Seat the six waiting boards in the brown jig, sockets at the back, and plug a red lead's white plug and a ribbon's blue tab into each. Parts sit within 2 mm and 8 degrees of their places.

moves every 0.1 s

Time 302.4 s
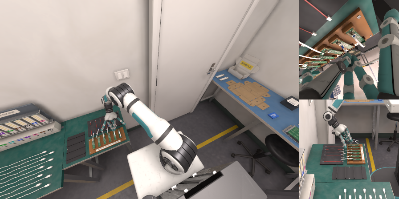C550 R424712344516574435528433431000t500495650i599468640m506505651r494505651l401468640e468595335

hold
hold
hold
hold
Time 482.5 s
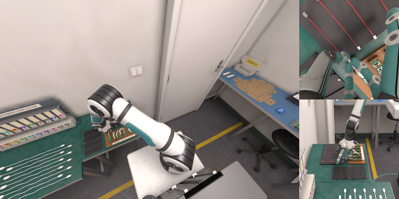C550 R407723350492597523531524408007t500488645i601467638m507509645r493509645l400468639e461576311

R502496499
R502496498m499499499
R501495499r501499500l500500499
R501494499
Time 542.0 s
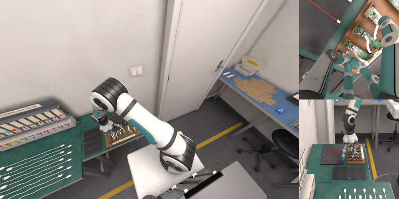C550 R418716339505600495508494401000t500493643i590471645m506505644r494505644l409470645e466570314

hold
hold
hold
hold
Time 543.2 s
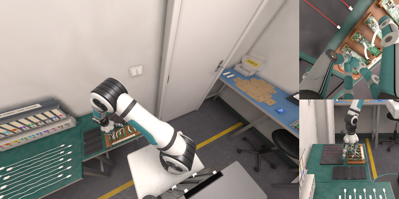C550 R420717341507600502514501401000t500493643i590471645m506505644r494505644l409470645e466569313

R501501498
R502500498
R501499498
R500499498
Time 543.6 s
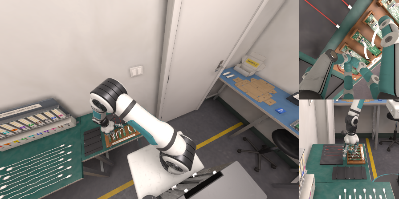C550 R420718340507600502514501401000t500493643i590471645m506505644r494505644l409470645e466570312

hold
R500500499
R500499499
hold
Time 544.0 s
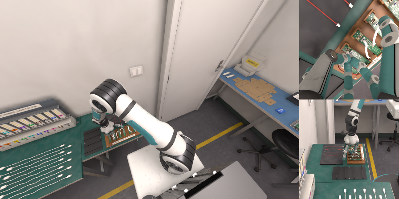C550 R420718340507600502514501401000t500493643i590471645m506505644r494505644l409470645e465570312

hold
hold
hold
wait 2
R502498500
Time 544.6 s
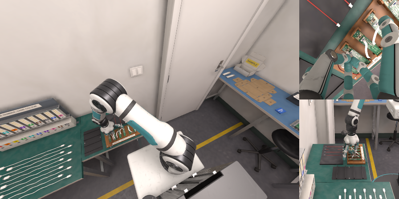C550 R420718340507600502514501401000t500493643i590471645m506505644r494505644l409470645e465570312

R502497500
R502497501
R502498502
R502499502
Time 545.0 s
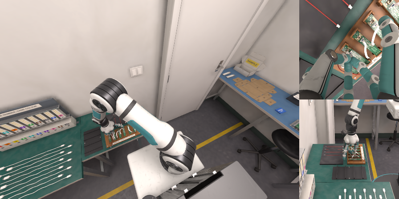C550 R420717340507600502514501401000t500493643i590471645m506505644r494505644l409470645e466569313

R502501501
R501502499
R501501498
R501499497
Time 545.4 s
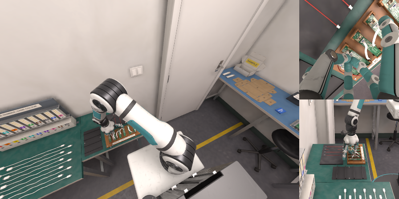C550 R420718340507600502514501401000t500493643i590471645m506505644r494505644l409470645e466570313

R501499498
R500499498
hold
R500500498
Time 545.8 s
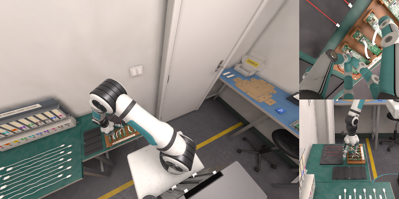C550 R420718340507600502514501401000t500493643i590471645m506505644r494505644l409470645e465570312

hold
hold
hold
hold
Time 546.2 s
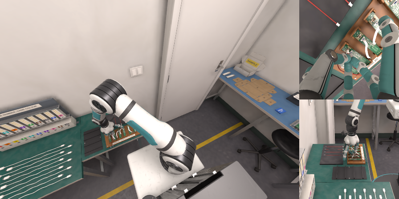C550 R420718339507600502514501401000t500493643i590471645m506505644r494505644l409470645e465570312

R501498501498499499500
R501498501496498498500
R500499501496499498500
R500499501496499498500
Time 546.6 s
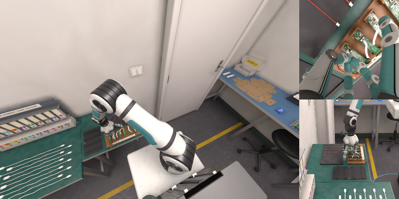C550 R420718340509600498516497401000t500493643i590471645m506505644r494505644l409470645e465572314

R500499501495499498500
R500499502495499498500
R501499502496499497500
R500499501496499497500
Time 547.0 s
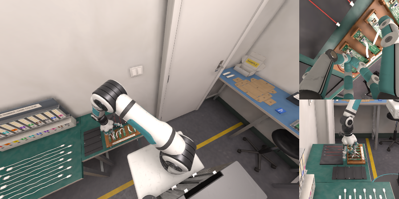C550 R420718340513599491517489402000t500493643i590471645m506505644r494505644l409470645e464574316

R500499501496499498500
R501499501496499498500
R500498502495499498500
R500499502496499497500
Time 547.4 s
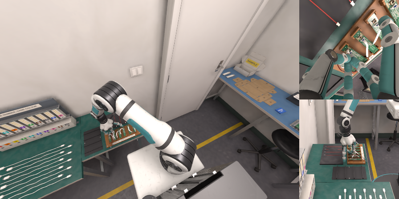C550 R419718341517597485518482403000t500493643i590471645m506505644r494505644l409470645e464577318

R500500501497498498500
R501500500498497499500
R502499500499497500500
R501499500499497500500
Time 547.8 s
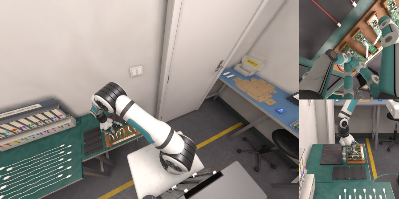C550 R419718341520596482522478405000t500493643i590471645m506505644r494505644l409470645e463579319

R501499500499498502500
R503500500501499504500
R504499500502499504500
R503498499501499504500
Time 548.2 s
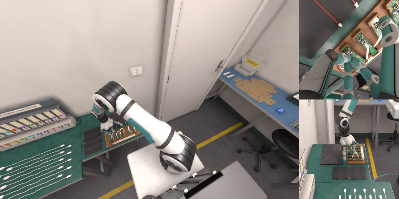C550 R420719341516597483525479405000t500493643i590471645m506505644r494505644l409470645e464578319

R503499499501499504500
R503499500501499504500
R503499500501500505500
R503499499501500505500
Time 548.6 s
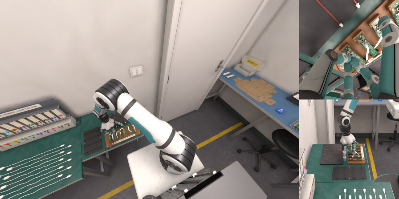C550 R420719341511598484527482405000t500493643i590471645m506505644r494505644l409470645e466575319

R503499499501499504500
R503499500500500503500
R503499500500500504500
R502499500500500504500
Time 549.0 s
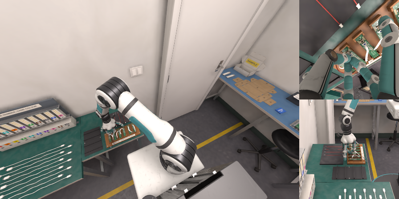C550 R421719342505599485528484405000t500493643i590471645m506505644r494505644l409470645e467573319

R502499499499500502500
R502500499498500500500
hold
hold
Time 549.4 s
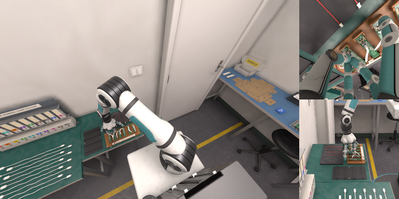C550 R421719341503599484529483406000t500493643i590471645m506505644r494505644l409470645e468573320

hold
hold
hold
hold
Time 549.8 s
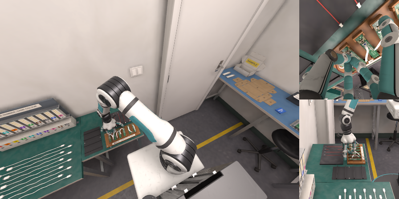C550 R421719341503599484529483406000t500493643i590471645m506505644r494505644l409470645e468573320

hold
hold
R501500499
R501500500t500498501i506498497m499502500r502502500l495498497
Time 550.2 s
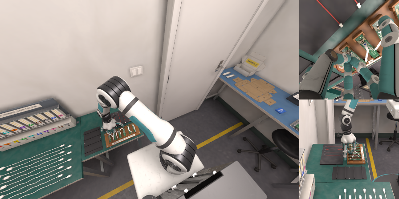C550 R421719341503599484529483406000t500493643i590471645m506505644r494505644l409470645e468573320

R500499502t500492503i515495491m503507502r498507502l485495490
R500499504t500488504i517494489m506510503r495510503l484495489
R500499503t500494503i514495490m503506502r498506502l487496491
R502499498504498501500t500495501i511496491m503506501r497506501l490497492
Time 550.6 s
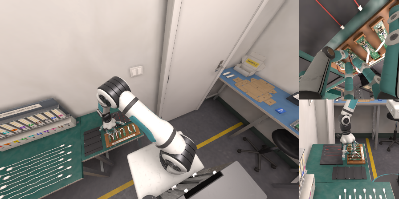C550 R421719343503599483529483406017t500483646i606465635m510513646r490513646l394465635e468574320

R503499494508496502500t500494500m504506500r496506500
R504499491509496503500t500491500m505508500r494508500
R504500491509496503500t500490500i501500499m506509500r493509500l497499497
R505501492510496503500t500492500m505507500
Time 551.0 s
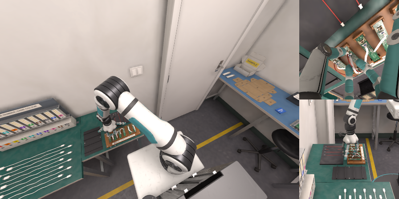C550 R421720340500600496535497406035t500474646i613463629m515521646r485521646l389464631e467570316

R505501492510496503500
R504500492508496503500
R504500492506497502500
R503501494
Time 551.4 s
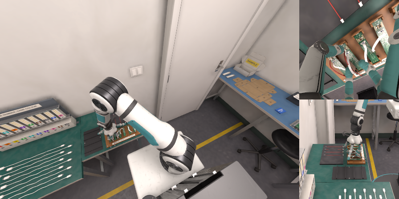C550 R423720337496600509540510409045t500469646i613463629m518525646r482524646l388463630e467567311

R502501495
R503502496
R503502496
R503502497
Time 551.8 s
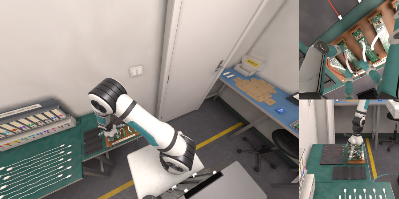C550 R423722335496599509540510409045t500469646i613463629m518525646r482524646l388463630e466567310

R502502499
R501502500
R501502500
R501503500
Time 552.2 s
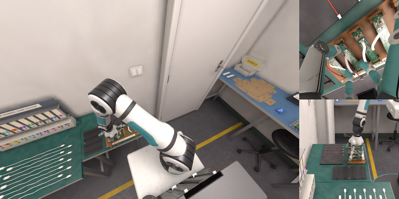C550 R423723335496599509540510409045t500470646i613463629m518525646r482524646l388463630e466568310

R502505499t500500501
R502506499t500501500m499498500r501499500l499500499
R502508499t500504499i496501503m497496498r503496498l501501501
R503510498t500507498i494502505m496494497r505494497l505502504
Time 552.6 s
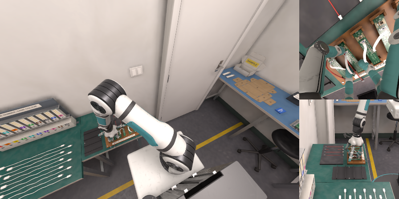C550 R423723336495599510540512409041t500473644i612464630m517523646r483523646l389464631e465569310

R504511497i494502505l507502506
R504512497i494502505l506502505
R505513496t500503500i494502505l504501503
R505513495i494502504l503501502
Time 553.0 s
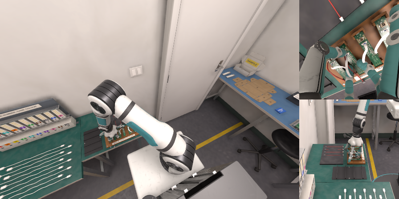C550 R422724337494599512539513409033t500476642i605466636m515520644r487519644l397467638e464570310

Ri494502504l503501502
R505513495i494502504
Ri493502504l503501502
Ri493502504l503501502
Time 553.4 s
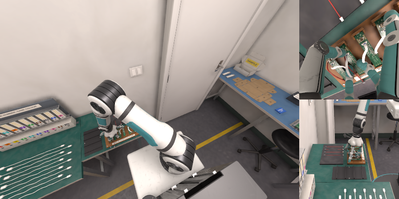C550 R422724337494599512539513409032t500475642i597469641m515520644r487519643l400468640e464570310

Ri494502503
Ri495502503
Rl501500501
hold
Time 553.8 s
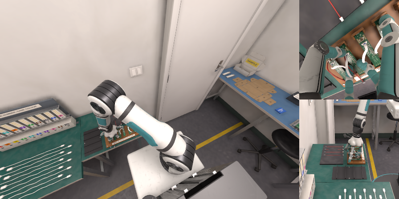C550 R422724337494599512539513409032t500475642i591470644m515520644r487519643l403468642e464570310

hold
R505515495l498499498
R505517495
R505517494m498499500
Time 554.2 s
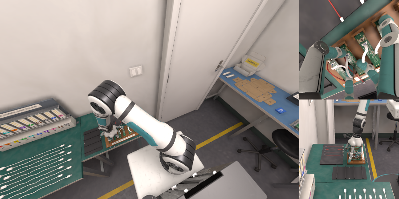C550 R421724337494599512539514409032t500476641i591470645m515520644r487519643l403468642e463570310

hold
hold
hold
hold
hold
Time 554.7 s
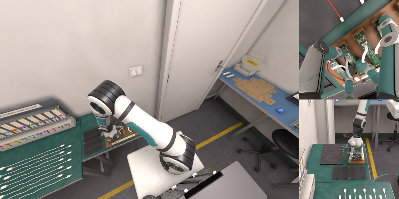C550 R421724337494599512539514409032t500476641i591470645m515519644r487519643l405469643e463570310

R505519494
R505521494
hold
hold
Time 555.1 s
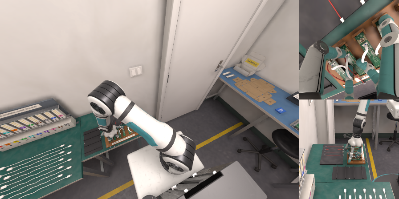C550 R421725337494599513539514409031t500477640i591470645m516518643r487519643l405469643e463570311

R506520493496499498500
hold
hold
hold
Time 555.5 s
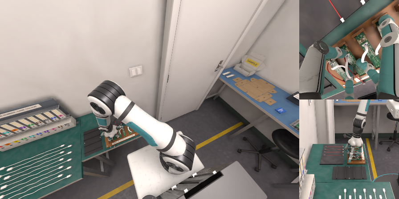C550 R421725337494599513540514409031t500477640i591470645m516518643r487519643l405469643e463570311

hold
R506517493
R506513493
R506510493i499501500
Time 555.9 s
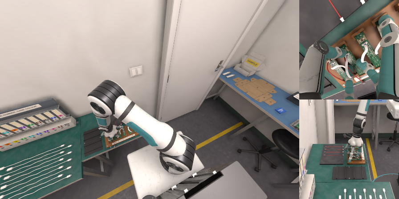C550 R422724337494599512540514409031t500476641i591470645m515518644r487519643l405469643e464570310

R505507494
R505504494i499501500
R505502495
R504499496
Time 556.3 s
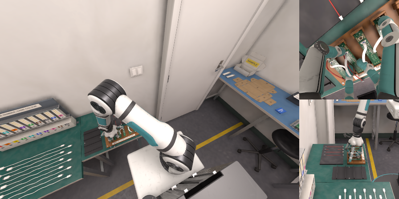C550 R423723336495599511540512409033t500473644i589471645m515519644r487519643l405469643e465569310

R504497496m497499499
R503495497t500503499m500501500r499501501
R502493499t500503499m501501501
R501491502t500502500i503499499m502502502r498502502l493498496
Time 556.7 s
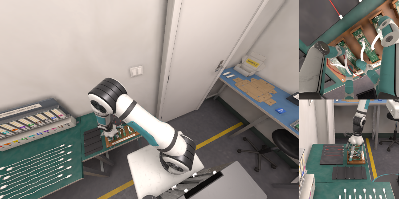C550 R423721335496599510540511409034t500473645i589471645m514520644r486519644l405469643e466567310

R500489505t500501500i506498497m502502501r498502501l492498494
R498489507t500500501i509497495m501502501r498502501l491497494
R498491506t500496501i520493486m503504501r497504501l487496489
R499494503t500496501i516495489r497504501l490497492
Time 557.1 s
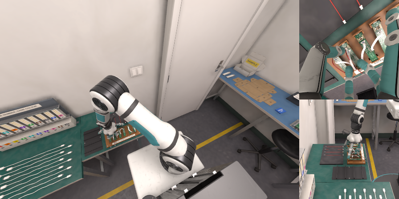C550 R422717338496599509540510409040t500471646i605466636m517523646r484522646l393465634e468565310

Rt500497501i513496490r498503501l492497493
R501499500
hold
hold
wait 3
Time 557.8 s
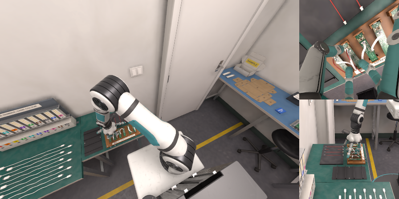C550 R422716338496599509540510409045t500470647i613464629m518524646r482524646l387463629e469564310

R503503498
R504506496
R504507495
R504506495
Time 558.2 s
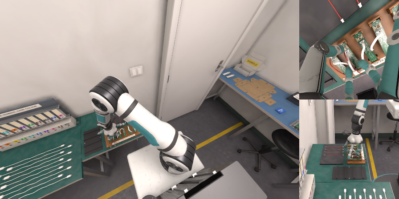C550 R423719337496599509540510409045t500470647i613464629m518524646r482524646l387463629e468566310

R503505495
R502504496
R502504497
R503503498
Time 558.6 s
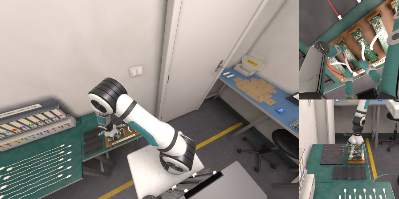C550 R424721335496599509540510409045t500470647i613464629m518524646r482524646l387463629e467567310

R502503499
R502502499
R501502499
R501503499
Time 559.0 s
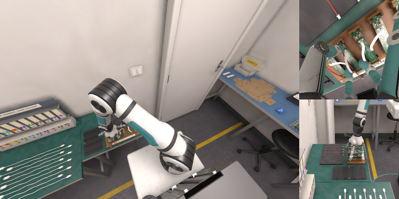C550 R424722335496599509540510409044t500470646i613464629m518524646r482524646l387463629e466568310

R502504500
R502505500
R502506499
R502508498
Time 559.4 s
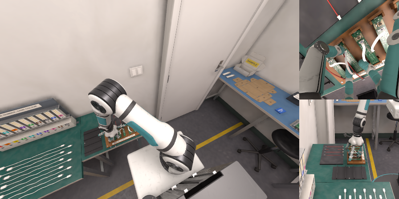C550 R423723336495599510540511409043t500471645i613464629m518524646r482524646l387463629e465568310

R502510498
R503511498t500497502
R503512498t500496503
R504513498
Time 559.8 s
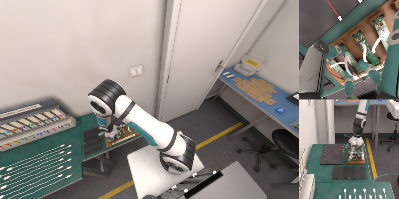C550 R423724336494599512540513409043t500473644i613464629m518524646r482524646l387463629e464569311

R504513497t500495504
R504513497t500494505
Rt500493505
hold
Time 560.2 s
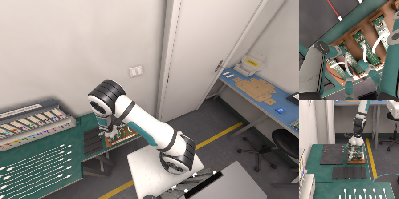C550 R422724336494599512540514409042t500473644i613464629m518524646r482524646l387463629e464569311

Rt500491505
Rt500491506
Rt500490506
Rt500490506
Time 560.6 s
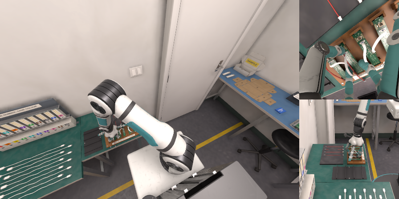C550 R422724336494599512540514409043t500472645i613464629m518524646r482524646l387463629e464569311

Rt500489506
hold
hold
Rt500488505
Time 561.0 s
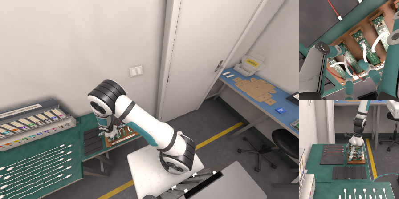C550 R422723336494599512540514409043t500472646i613464629m518524646r482524646l387463629e464569311

hold
R503510498
R503506498t500488505
R503501499
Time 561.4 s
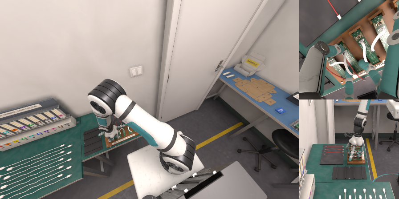C550 R423723336495599512540513409045t500469647i613464629m518524646r482524646l387463629e465568310

R503497500
R502491502
R500484503t500498500
R497478508498500499500t500507497
